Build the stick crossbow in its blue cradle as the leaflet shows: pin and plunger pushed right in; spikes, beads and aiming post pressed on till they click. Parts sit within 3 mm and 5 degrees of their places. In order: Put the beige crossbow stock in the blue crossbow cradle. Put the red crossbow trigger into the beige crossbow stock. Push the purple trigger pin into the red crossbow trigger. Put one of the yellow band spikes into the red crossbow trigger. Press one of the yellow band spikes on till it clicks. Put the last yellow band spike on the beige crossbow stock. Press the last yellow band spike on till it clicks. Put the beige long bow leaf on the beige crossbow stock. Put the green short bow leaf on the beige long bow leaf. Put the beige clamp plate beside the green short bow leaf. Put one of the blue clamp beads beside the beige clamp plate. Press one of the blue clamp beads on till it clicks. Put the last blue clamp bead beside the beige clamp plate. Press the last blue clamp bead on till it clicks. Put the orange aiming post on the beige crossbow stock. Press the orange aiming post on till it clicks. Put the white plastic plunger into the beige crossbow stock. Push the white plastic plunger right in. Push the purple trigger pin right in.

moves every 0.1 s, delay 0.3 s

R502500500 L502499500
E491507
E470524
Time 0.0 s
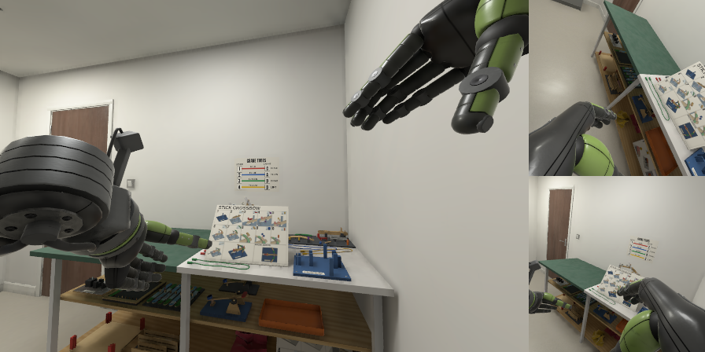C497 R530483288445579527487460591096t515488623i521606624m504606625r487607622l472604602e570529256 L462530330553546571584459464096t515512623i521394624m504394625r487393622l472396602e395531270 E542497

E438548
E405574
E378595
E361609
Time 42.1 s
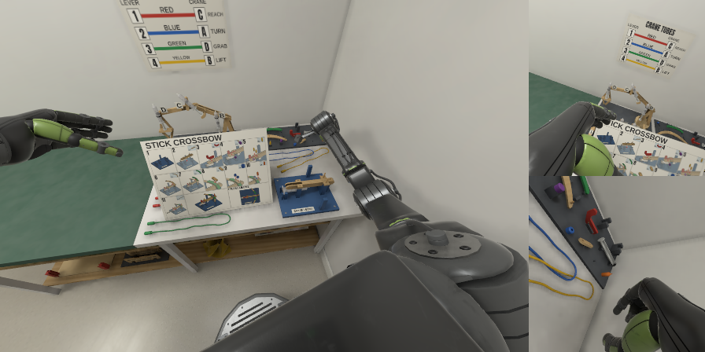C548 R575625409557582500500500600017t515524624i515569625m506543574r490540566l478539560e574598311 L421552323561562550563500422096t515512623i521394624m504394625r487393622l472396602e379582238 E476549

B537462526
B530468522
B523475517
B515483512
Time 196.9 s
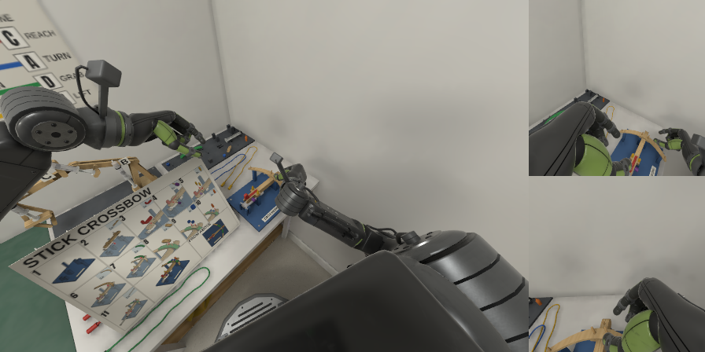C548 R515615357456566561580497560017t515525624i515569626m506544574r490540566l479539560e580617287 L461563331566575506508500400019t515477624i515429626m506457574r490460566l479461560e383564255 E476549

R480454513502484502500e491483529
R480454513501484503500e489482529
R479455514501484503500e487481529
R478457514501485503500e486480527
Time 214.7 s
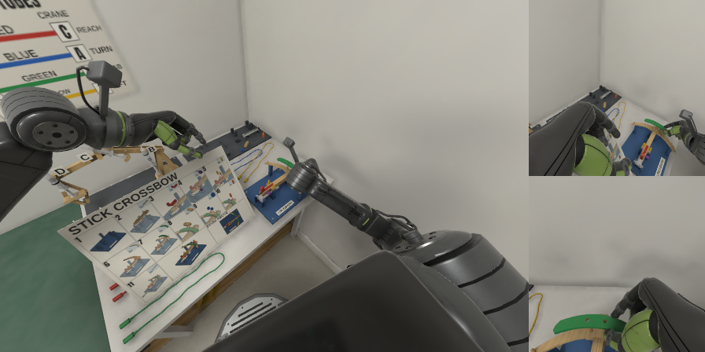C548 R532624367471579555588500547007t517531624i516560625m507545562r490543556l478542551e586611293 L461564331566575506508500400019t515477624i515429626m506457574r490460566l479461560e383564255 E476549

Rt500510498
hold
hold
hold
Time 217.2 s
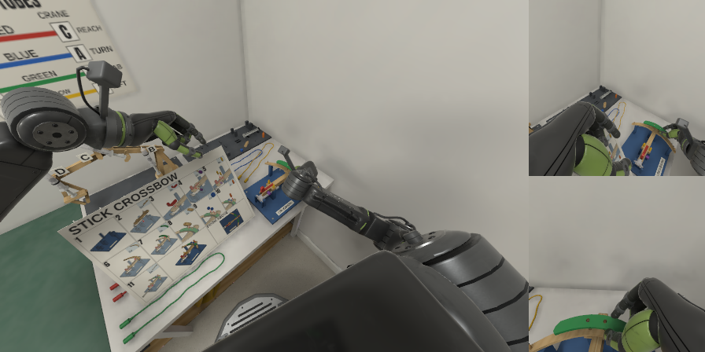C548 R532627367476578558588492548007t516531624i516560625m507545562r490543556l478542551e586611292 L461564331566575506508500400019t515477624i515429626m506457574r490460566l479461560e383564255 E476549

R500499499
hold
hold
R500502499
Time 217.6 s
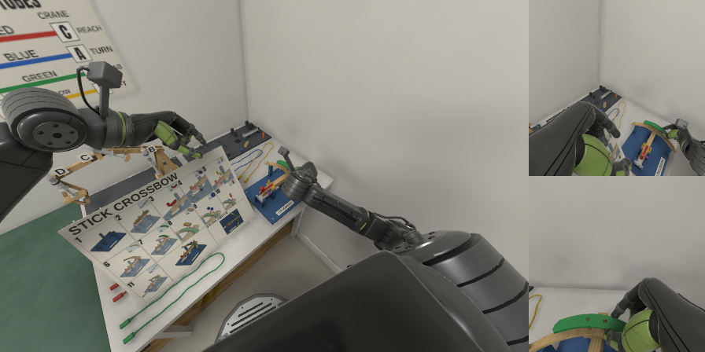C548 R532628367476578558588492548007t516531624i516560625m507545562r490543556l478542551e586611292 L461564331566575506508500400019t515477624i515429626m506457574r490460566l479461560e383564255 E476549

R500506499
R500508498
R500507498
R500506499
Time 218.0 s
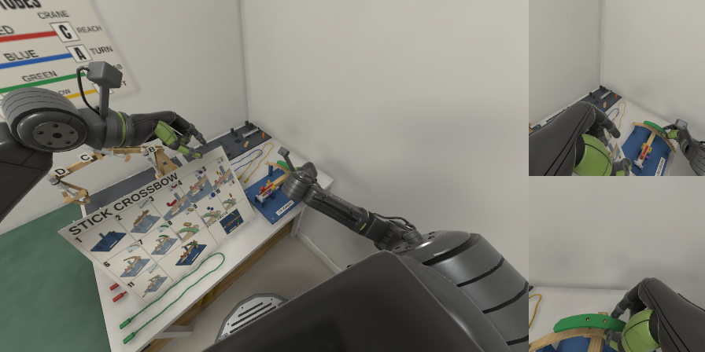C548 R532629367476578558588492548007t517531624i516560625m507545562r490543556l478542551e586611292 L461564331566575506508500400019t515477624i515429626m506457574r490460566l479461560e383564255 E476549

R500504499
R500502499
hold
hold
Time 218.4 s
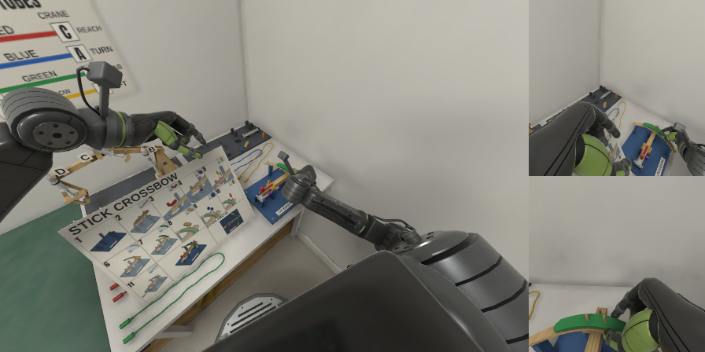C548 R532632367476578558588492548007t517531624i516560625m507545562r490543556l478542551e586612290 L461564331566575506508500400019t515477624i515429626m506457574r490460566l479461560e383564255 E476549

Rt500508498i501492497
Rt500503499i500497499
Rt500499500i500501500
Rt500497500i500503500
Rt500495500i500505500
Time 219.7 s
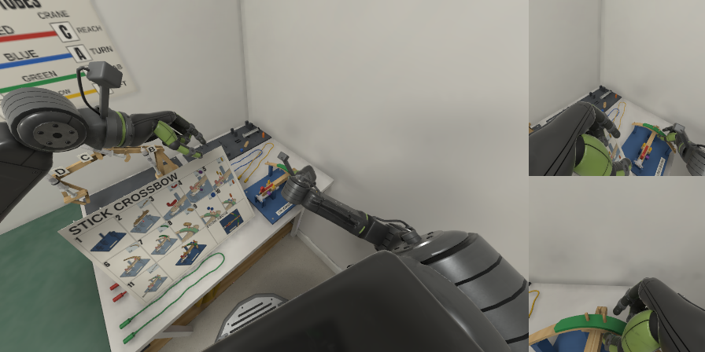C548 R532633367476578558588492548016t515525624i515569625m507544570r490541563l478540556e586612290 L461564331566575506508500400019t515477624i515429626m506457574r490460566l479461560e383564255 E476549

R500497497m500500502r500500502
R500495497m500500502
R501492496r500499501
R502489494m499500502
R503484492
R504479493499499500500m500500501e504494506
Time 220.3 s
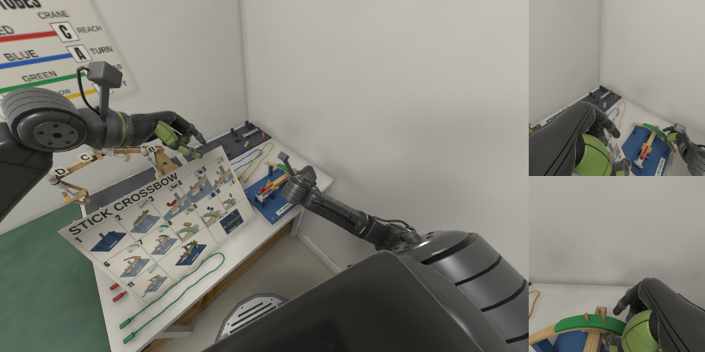C548 R532632366476578558588492548016t515525624i515569625m507544572r490541566l479539559e586612290 L461564331566575506508500400019t515477624i515429626m506457574r490460566l479461560e383564255 E476549

R504479502496498498500e502491514
R504482514493497495500
R504489527489496493500
R504495536485496491500
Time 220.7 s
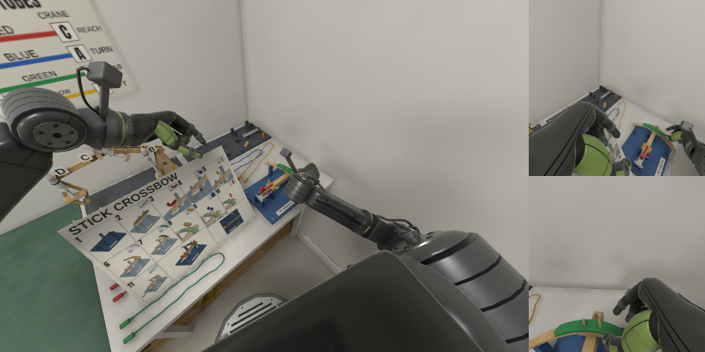C548 R533625364475578557587492548016t515525624i515569625m506544574r490540566l479539560e588610291 L461564331566575506508500400019t515477624i515429626m506457574r490460566l479461560e383564255 E476549

R504499539484496491500
R504502539485495491500
R504505539485495490500
R504507539485496490500
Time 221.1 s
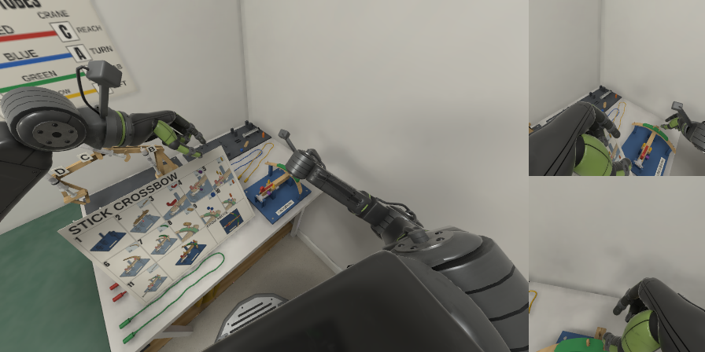C548 R535621374481588543584492554016t515525624i515569625m507544574r490540566l479539560e584606302 L461564331566575506508500400019t515477624i515429626m506457574r490460566l479461560e383564255 E476549

R503510537486496491500
R503512533487496491500
R502511524490498493500
R501507514494499495500
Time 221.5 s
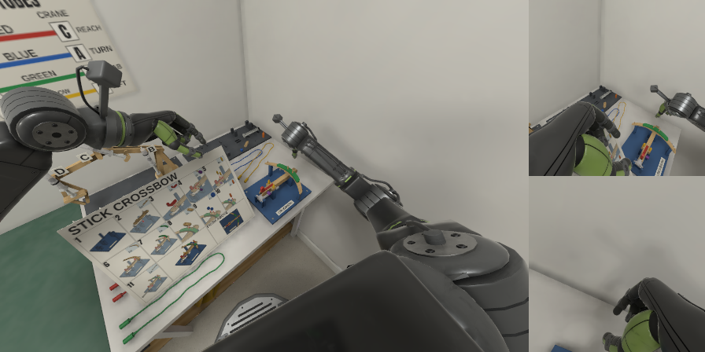C548 R537624391492598519579495561016t515525624i515569625m507544574r490540566l479539560e574599314 L461564331566575506508500400019t515477624i515429626m506457574r490460566l479461560e383564255 E476549

R500503505498499497500
hold
hold
hold
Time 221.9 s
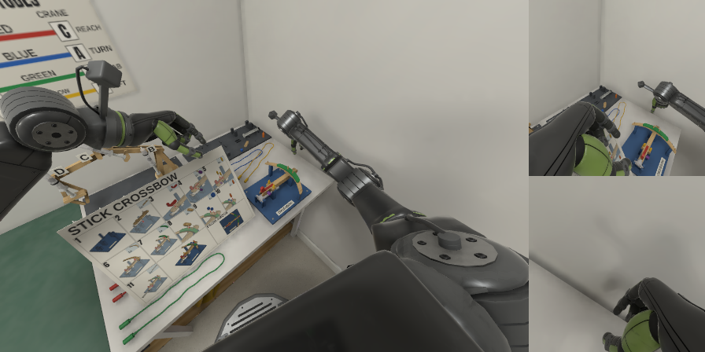C548 R539629401501600503576497565016t515525624i515569625m507544574r490540566l479539560e564593321 L462564331566575506508500400019t515477624i515429626m506457574r490460566l479461560e383564255 E476549

R500499499500500500500
B501497507
B502492518
B503486532
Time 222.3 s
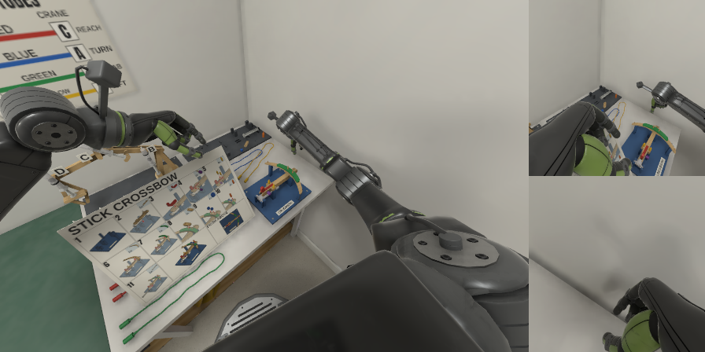C548 R539629402502600503576496565016t515525624i515569625m507544574r490540566l479539560e563593322 L461564331566575506508500400019t515477624i515429626m506457574r490460566l479461560e383564255 E476549

B505481544
R502500500 B507477555
B508474563
B508471569
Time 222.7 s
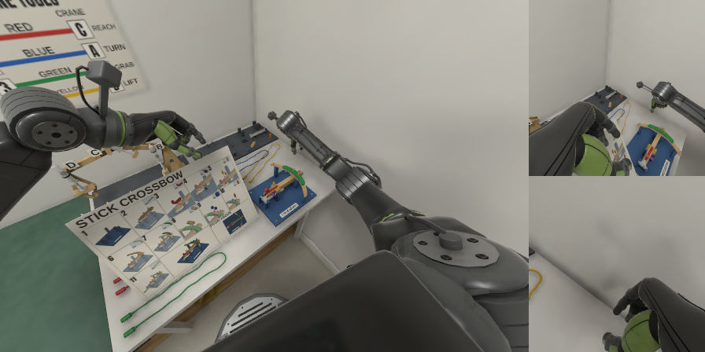C548 R539629402502600503576496565016t515525624i515569625m507544574r490540566l479539560e565593321 L462564331567574506508500400019t515477624i515429626m506457574r490460566l479461560e383564257 E476549

B509469573
B509468575
B509469575
B509470572
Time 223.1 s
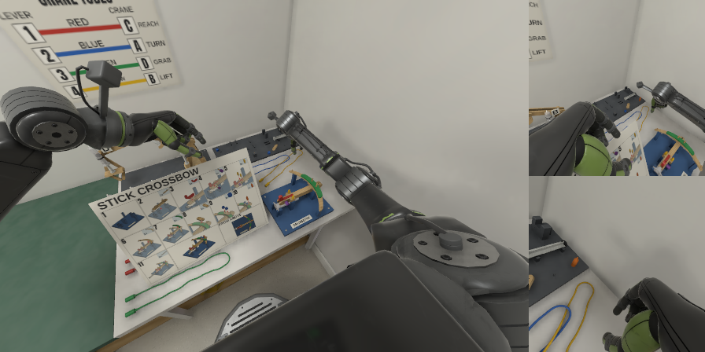C548 R539630402502600502576497565016t515525624i515569625m507544574r490540566l479539560e564593319 L461564331566575506508500400019t515477624i515429626m506457574r490460566l479461560e383564257 E476549

B509472566
B507476558
B506480548
B504485537
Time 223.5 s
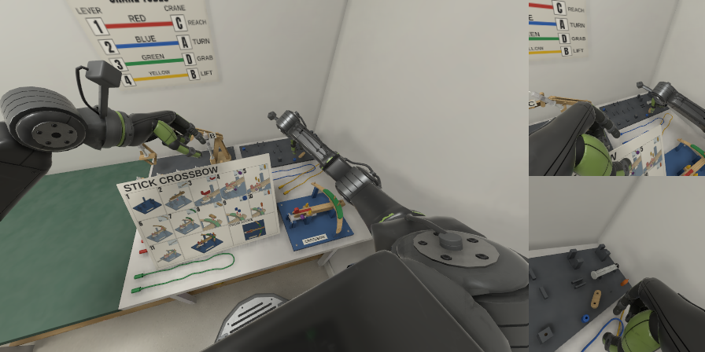C548 R539630402502600502576497565016t515525624i515569625m507544574r490540566l479539560e564593319 L461564331566575506508500400019t515477624i515429626m506457574r490460566l479461560e382564257 E476549

B502490524
B501495511
hold
hold
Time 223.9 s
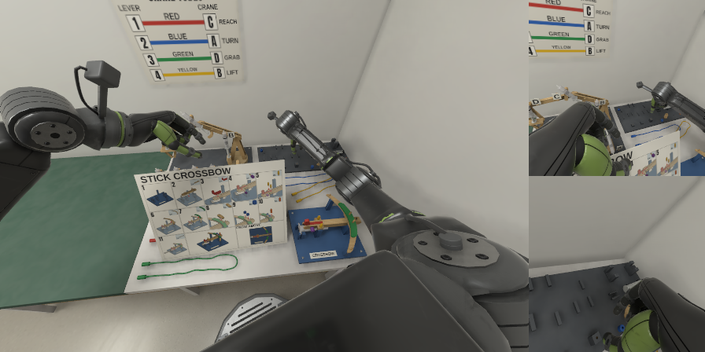C548 R539630402502600502576497565016t515525624i515569625m507544574r490540566l479539560e563593321 L461564331566575506508500400019t515477624i515429626m506457574r490460566l479461560e382564255 E476549

hold
hold
R506501499499500500500t500496500i500504500
R514503499498500499500t500484500i500515500
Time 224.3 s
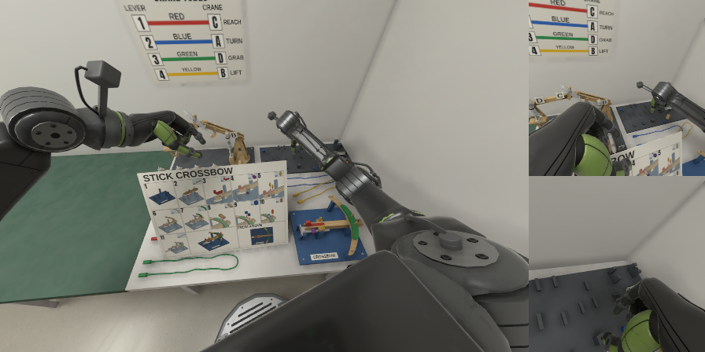C548 R539629402502600502576497565016t515525624i515569625m507544574r490540566l479539560e563593322 L461564331566575506508500400019t515477624i515429626m506457574r490460566l479461560e383564255 E476549

R526506499497499498500i500515500
R536508500496499497500
R542510500495499497500
R544512499495499497500
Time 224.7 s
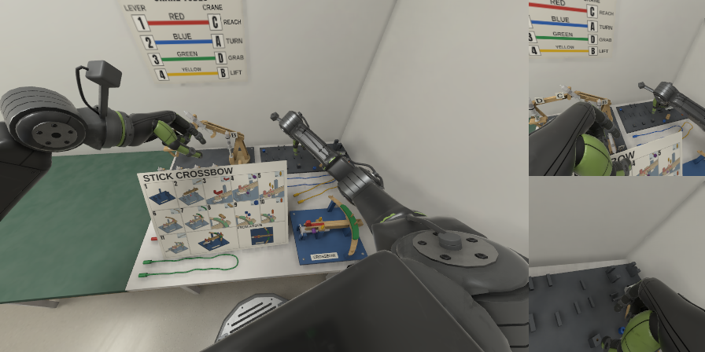C548 R543631402503600500576497565030t515516624i515578626m506544574r490540566l479539560e565593322 L461564331566575506508500400019t515477624i515429626m506457574r490460566l479461560e383564255 E476549

R543511499495500496500
R539510499495500496500
R529506499497499497500
R518503499498499498500
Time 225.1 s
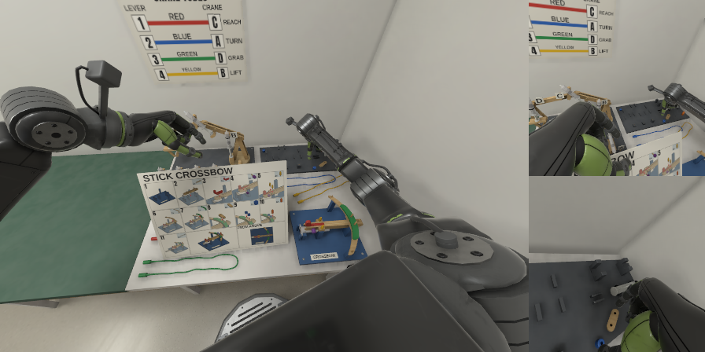C548 R562636402508599493575499566040t515509624i515584625m506544574r490540566l479539560e572592319 L461564331566575506508500400019t515477624i515429626m506457574r490460566l479461560e383564255 E476549

R508501499
hold
hold
hold
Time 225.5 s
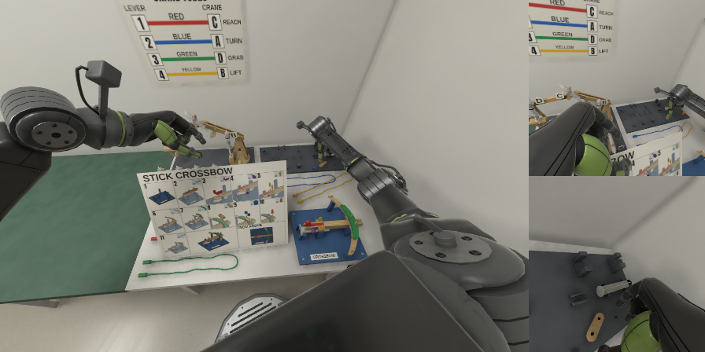C548 R573639402512599488574500567040t515509624i515584625m506544574r490540566l479539560e577591318 L461564331566575506508500400019t515477624i515429626m506457574r490460566l479461560e383564255 E476549

hold
hold
R499497498
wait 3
R499504499
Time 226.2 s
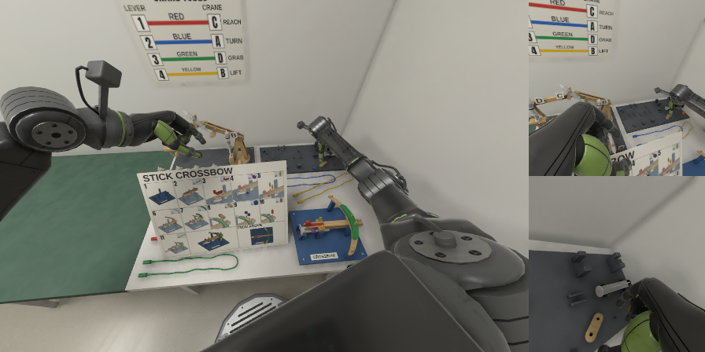C548 R573639402512599488574499567040t515509624i515584625m506544574r490540566l479539560e577591318 L461564331566575506508500400019t515477624i515429626m506457574r490460566l479461560e383564255 E476549

R499509499
R498512499499500500500
R498514499
R498513499
R499510499
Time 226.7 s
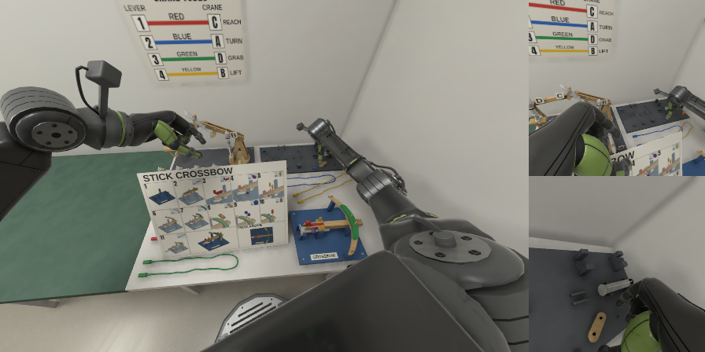C548 R573642402512599488574500567040t515509624i515584625m506544574r490540566l479539560e576592318 L461564331566575506508500400019t515477624i515429626m506457574r490460566l479461560e383564255 E476549

R499508499
R499507499
R499506499
R499504499
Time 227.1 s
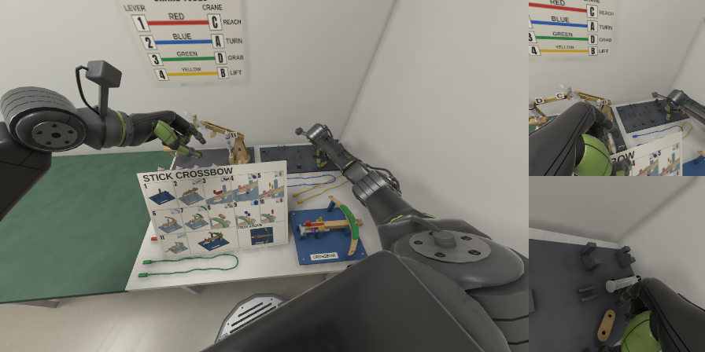C548 R573648402512598487574500567040t515509624i515584625m506544574r490540566l479539560e574593318 L461564331566575506508500400019t515477624i515429626m506457574r490460566l479461560e383564255 E476549

R499501499
hold
hold
Rt500506500i500495500
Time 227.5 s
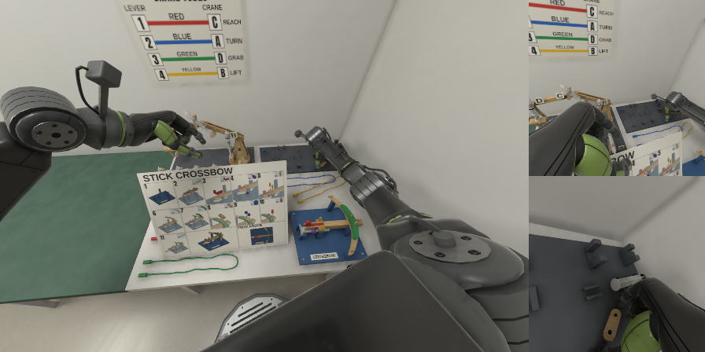C548 R572650402512598487574500567040t515509624i515584625m506544574r490540566l479539560e572594319 L461564331566575506508500400019t515477624i515429626m506457574r490460566l479461560e383564255 E476549

hold
Ri500495500
Rt500504500i500495500
Rt501504500i500495500
Rt501499500i500495500
Ri501495500
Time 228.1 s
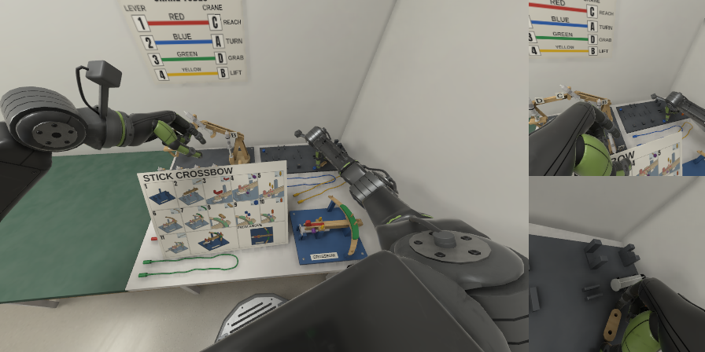C548 R572650402512598487574500567034t514513624i515581625m506544574r490540566l479539560e572594319 L461564331566575506508500400019t515477624i515429626m506457574r490460566l479461560e383564255 E476549

Rt501501500i501498500
Rt501507500i501495500m500500499r500500499l500501499
Rt501511499i501493499m500500497r500500497l501500497
Rt500510499l501500497
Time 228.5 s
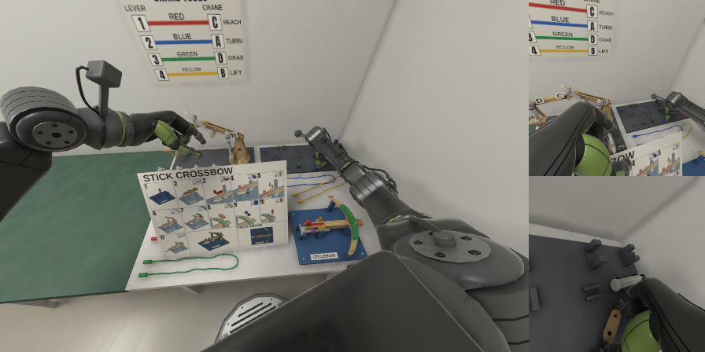C548 R572650402512598487574500567032t515513624i515577625m506544574r490540566l479539560e572594319 L461564331566575506508500400019t515477624i515429626m506457574r490460566l479461560e383564255 E476549

Rt500510499i501491499m500500497r500500497l501500497
Rt500509499m500500497r500500497l501500497
Rm500500497r500500497
Rm500500497r500500497l500500498
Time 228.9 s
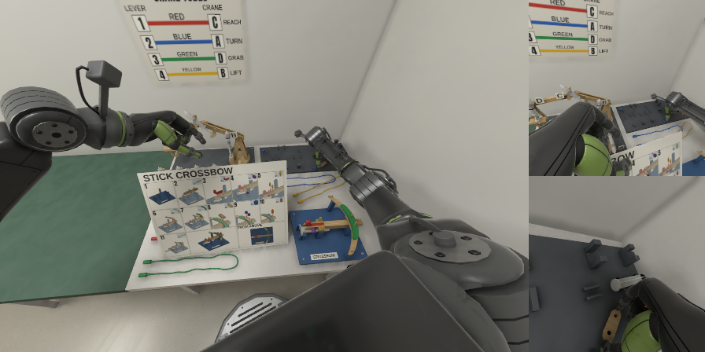C548 R572650402512598487574500567029t515516624i515576625m506544572r490540564l479539557e572594319 L461564331566575506508500400019t515477624i515429626m506457574r490460566l479461560e383564255 E476549

hold
Rm500500497r500501497l500501498
hold
Rt501509499m500500497
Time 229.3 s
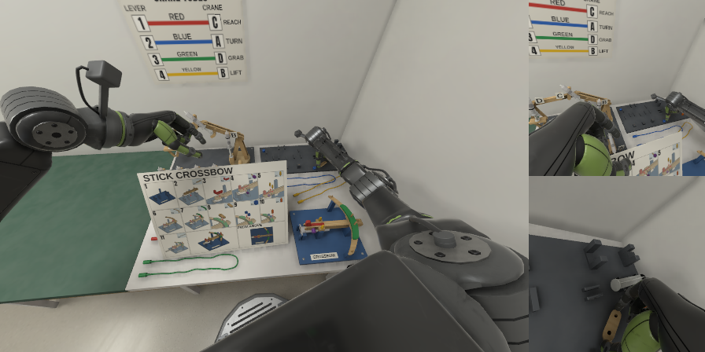C548 R572650402512598487574500567029t515516624i515576625m507544567r490540559l479539554e572594319 L461564331566575506508500400019t515477624i515429626m506457574r490460566l479461560e383564255 E476549

Rr499501499l500501499
hold
R500498499m500501499r500501499
R500495498
R500491498m500501499r500501499l500501499
R500487499
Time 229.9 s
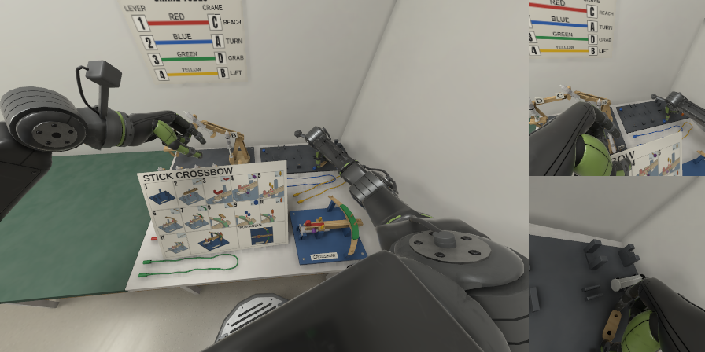C548 R572650402512598487574500567029t515516624i515576625m507544564r490541557l479541552e572594319 L461564331566575506508500400019t515477624i515429626m506457574r490460566l479461560e383564255 E476549

R500487499
hold
hold
hold
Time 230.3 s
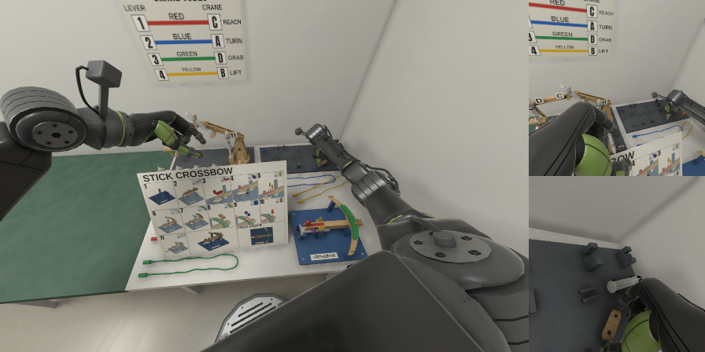C548 R572647402512598487574500567030t515516624i515576625m507545563r490542556l478542551e573593318 L461564331566575506508500400019t515477624i515429626m506457574r490460566l479461560e383564255 E476549

R498495498500500501500e501496502
R497490498500499501500e504495502
R495485496500495502500
R490484494500491504500
R485484493500487505500
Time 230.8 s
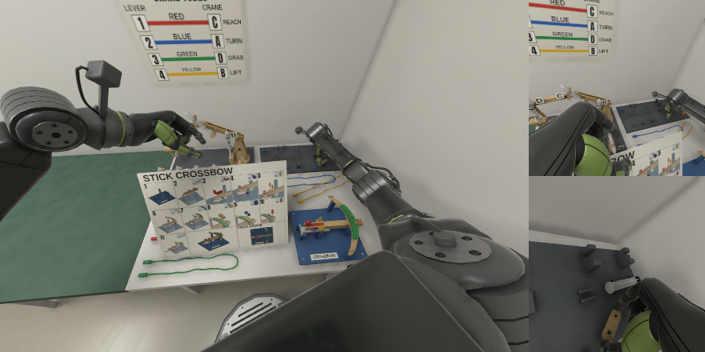C548 R572646402511599487574501567030t515516624i515576625m507545563r490542556l478542551e574592319 L461564331566575506508500400019t515477624i515429626m506457574r490460566l479461560e383564255 E476549

R482486493500485506500
R480487492501484507500
R480487491501483507500
R481487492500482507500
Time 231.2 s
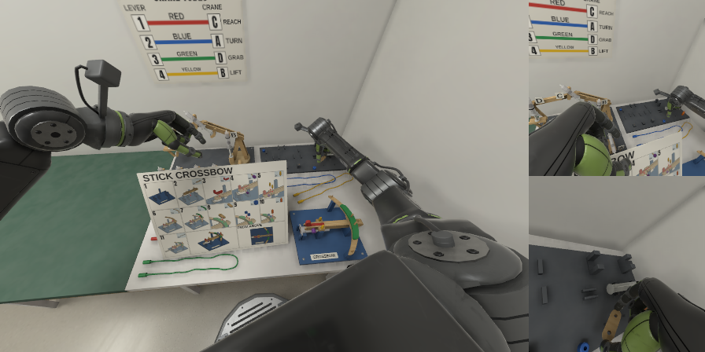C548 R568640401508599488565504576030t515516624i515576625m507545563r490542556l478542551e580591317 L461563331566575506508500400019t515477624i515429626m506457574r490460566l479461560e383564255 E476549

R480487492500483507500
R480487492500483507500
R480487492500483507500
R480487492500483507500
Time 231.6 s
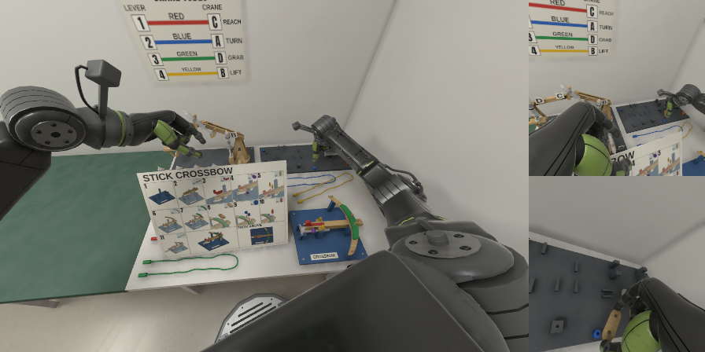C548 R559634398500599490543509590030t515516624i515576625m507545563r490542556l478542551e586591313 L461563331566575506508500400019t515477624i515429626m506457574r490460566l479461560e383564255 E476549

R480487492501483507500
R481487492501483507500
R481487492500483507500
R480487493500483507500
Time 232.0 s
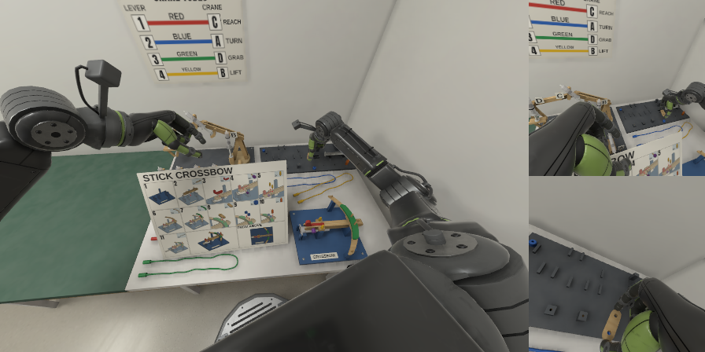C548 R550630395493599489518512598030t515516624i515576625m507545563r490542556l478542551e589590311 L461563331566575506508500400019t515477624i515429626m506457574r490460566l479461560e383564255 E476549

R480487493500483507500
R480487493501483508500
R480487492501483508500
R480488492500483507500
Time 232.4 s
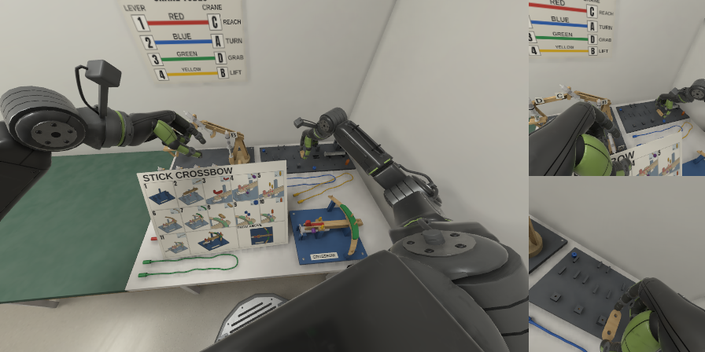C548 R541624392486598487491512599030t515516624i515576625m507545563r490542556l478542551e591590311 L461563331566575506508500400019t515477624i515429626m506457574r490460566l479461560e383564255 E476549

R480487493500483507500
R480487493500483507500
R480487492500484507500
R480487492501484506500
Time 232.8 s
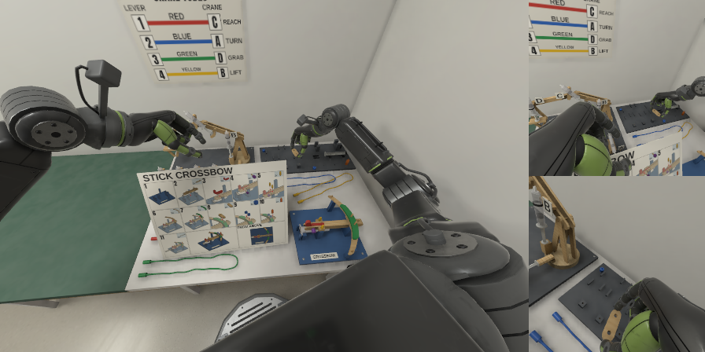C548 R532619389479596483465509593030t515516624i515576625m507545563r490542556l478542551e590589312 L461563331566575506508500400019t515477624i515429626m506457574r490460566l479461560e383564255 E476549

R482489493501485506500
R486491495500488505500
R491494496500493503500
R495496497500497502500
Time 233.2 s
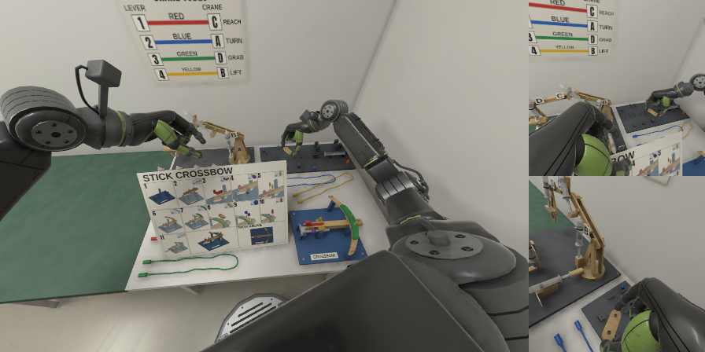C548 R524614386474594477442504581030t515516624i515576625m507545563r490542556l478542551e586589315 L461563331566575506508500400019t515477624i515429626m506457574r490460566l479461560e383564255 E476549

hold
R500499498500500500500
hold
hold
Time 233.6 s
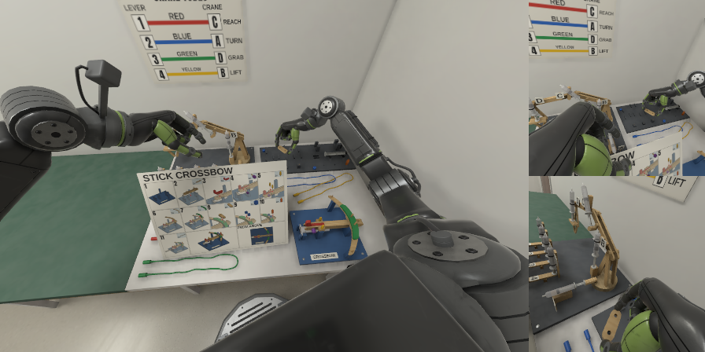C548 R519612385472592474432500574030t515516624i515576625m507545563r490542556l478542551e583589316 L461563331566575506508500400019t515477624i515429626m506457574r490460566l479461560e383564255 E476549

hold
hold
R500499499
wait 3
B500501497
B499505488
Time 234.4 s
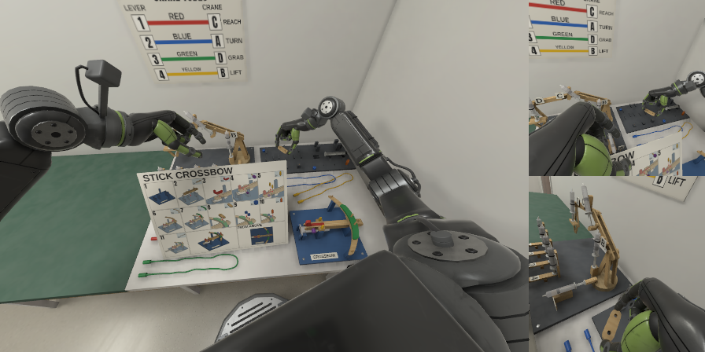C548 R519612385472592474432500574030t515516624i515576625m507545563r490542556l478542551e583590316 L461563331566575506508500400019t515477624i515429626m506457574r490460566l479461560e383564255 E476549

B499511475
B498517461
B498521449
B497525440
B497528433
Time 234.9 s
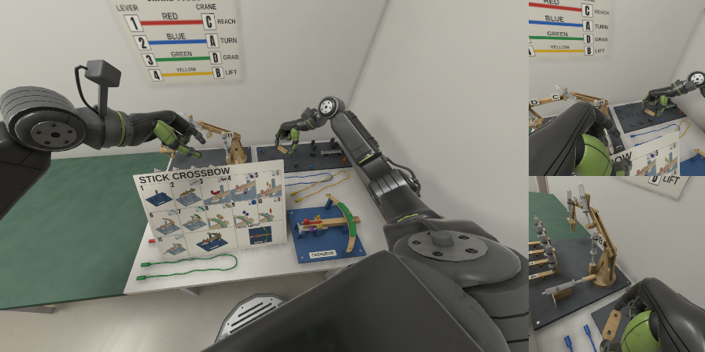C548 R519612385472592474432500574030t515516624i515576625m507545563r490542556l478542551e582589316 L461563331566575505508500400019t515477624i515429626m506457574r490460566l479461560e382564254 E476549

B497531428
B498532425
B497531425
B497530428
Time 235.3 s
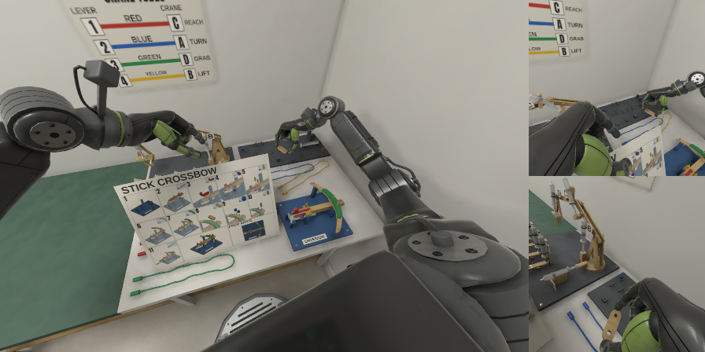C548 R519612385472592474432500574030t515516624i515576625m507545563r490542556l478542551e582590317 L461563331566575506508500400019t515477624i515429626m506457574r490460566l479461560e382564255 E476549

B498528434
B498525441
B498521451
B498516462
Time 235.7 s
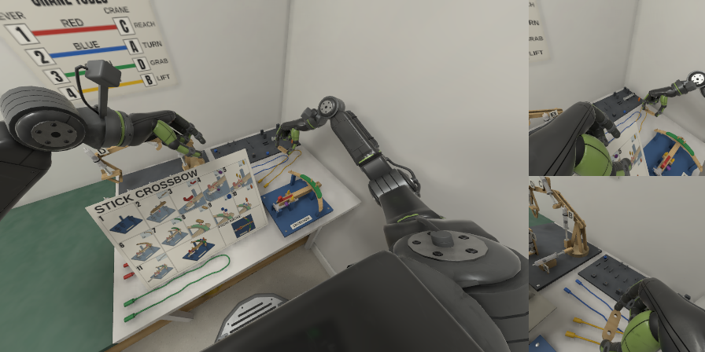C548 R519612385472592474432500574030t515516624i515576625m507545563r490542556l478542551e583590317 L461563331566575506508500400019t515477624i515429626m506457574r490460566l479461560e383564255 E476549

B499510475
B499504488
hold
hold
